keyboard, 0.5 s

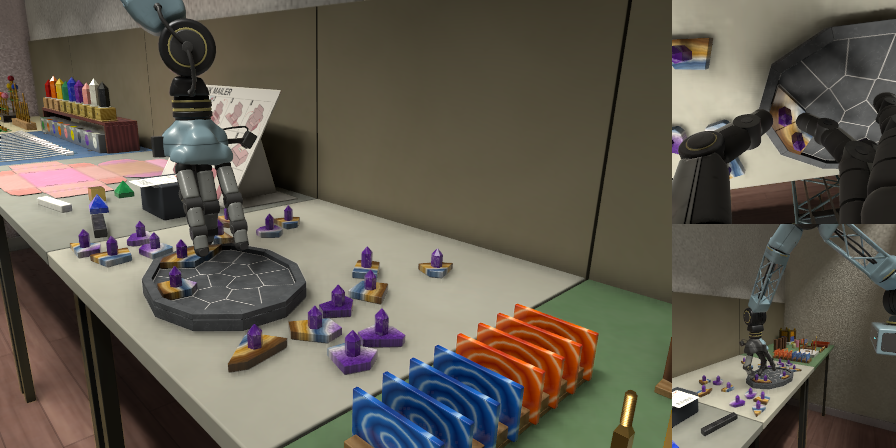R -217 256 823, 2 100 -4, 49 -4 -87, 26, tips 0 -25 176, 30 102 173, 0 24 178, -30 104 172. Base. Camera 1171, 0 29 96, 100 -1 0

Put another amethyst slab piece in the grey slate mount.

> d40 r15 w76 q28 z9 index 0 12 -10 middle 0 -1 0 ring 0 11 -8
